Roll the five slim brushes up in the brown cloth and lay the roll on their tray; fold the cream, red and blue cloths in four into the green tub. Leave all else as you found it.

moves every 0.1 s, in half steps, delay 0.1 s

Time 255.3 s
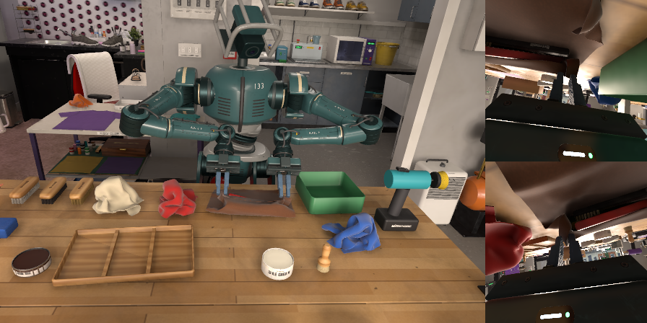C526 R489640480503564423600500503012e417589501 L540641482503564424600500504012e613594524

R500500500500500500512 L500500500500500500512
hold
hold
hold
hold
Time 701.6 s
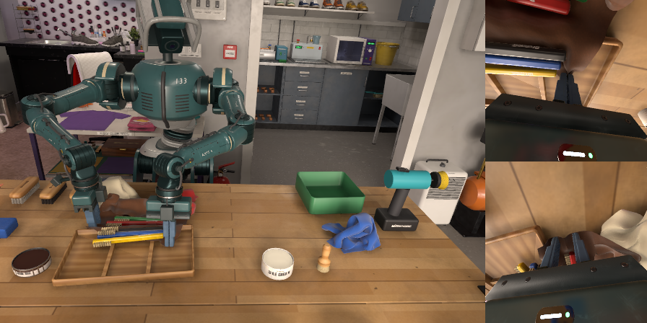C526 R401653447505600500488500599026e344585498 L457650428501598478600500504001e501591499

R500510500
R500510500500500500497
hold
R499508498500500500497
hold
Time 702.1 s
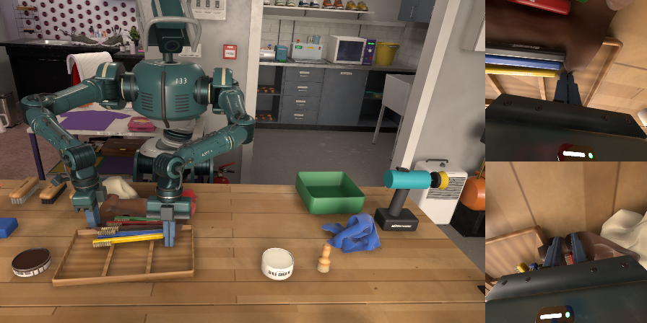C526 R401653447505600500488500599020e344585498 L457650428501598478600500504001e501591499

hold
R500510500
R500510500500500500497
R499510498500500500496
R499508498
hold
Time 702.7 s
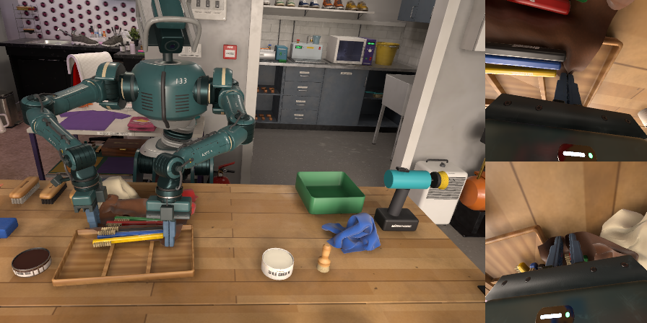C526 R401653447505600500489501599014e344585498 L457650428501598478600500504001e501591499

R500510500500500500497
hold
hold
R499508498
R499508498502500499497
hold
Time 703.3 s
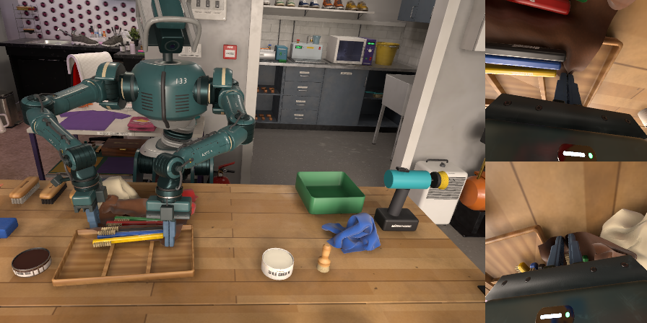C526 R401653447505600500489501599011e344585498 L457650428501598478600500504001e501591499

R498510501500500500504
hold
R498510501500500500497
hold
hold
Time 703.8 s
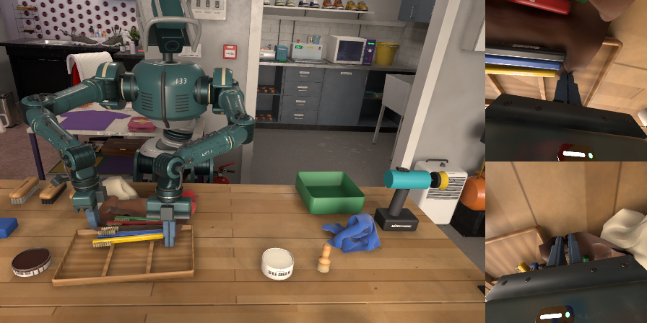C526 R401653447505600500489501599007e344585498 L457650428501598479600500504001e501591499

R499508498502500499504
R499508498502500499497
R498510501500500500497
hold
R498510501501500502504
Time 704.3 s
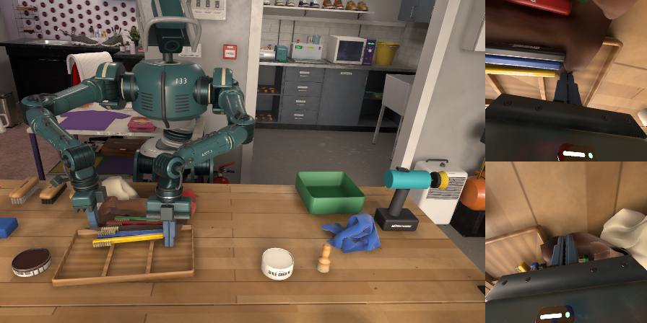C526 R401653447506600500488501599002e344585498 L457650428501598479600500504001e501591499

R498510501503500501495
hold
R498508501
R498508501500500500500
R498510501
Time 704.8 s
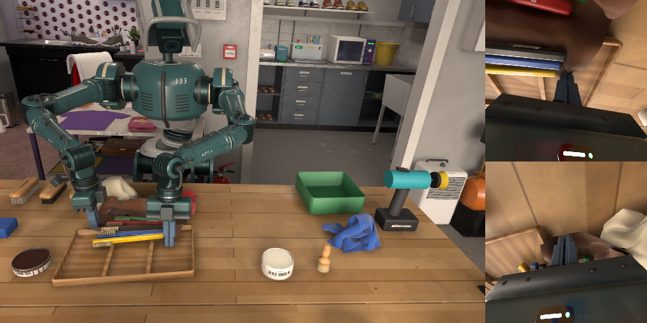C526 R401653447505600500488500599002e344585498 L457650428501598479600500504001e501591499

hold
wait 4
R499500498
R499490498 L502506499
R500478496 L502504499
R499470494 L502502499
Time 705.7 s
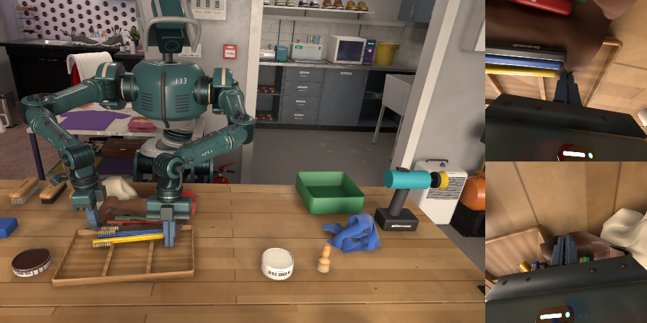C526 R401652447505600500488500599002e344585498 L457650428501598479600499504001e501591499

R500472491 L503500497
R501480488 L503498497
R501488487 L502498495498500501500
R500494480498500501500 L503496492
R501496473496500500500 L505496491496500502500
